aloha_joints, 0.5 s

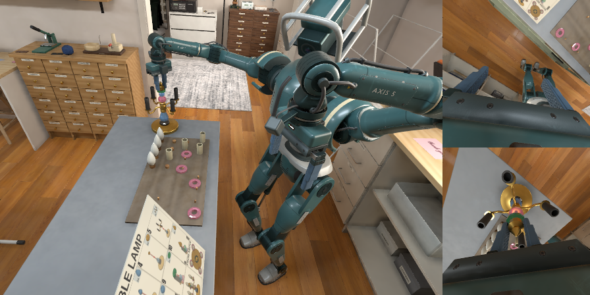R joints 88 66 -71 76 -95 106 75, 480 -481 237, 0 0 -100, -92 -40 0, 29. L joints -8 129 28 100 131 -97 26, 370 348 402, 0 0 -100, 0 -100 0, 110. Torso joints 446. Base. Camera 688 653 763, -34 -71 -62, -92 40 5
[-0.145, 2.254, 0.496, 1.747, 2.294, -1.695, 0.451, 1.00, 1.532, 1.159, -1.238, 1.329, -1.660, 1.853, 1.312, 0.27, 0.446, 0.000, 0.000, 0.000]

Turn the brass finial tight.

[-0.145, 2.254, 0.496, 1.747, 2.294, -1.695, 0.451, 1.00, 1.503, 1.155, -1.194, 1.323, -1.675, 1.864, 2.351, 0.20, 0.446, 0.000, 0.000, 0.000]
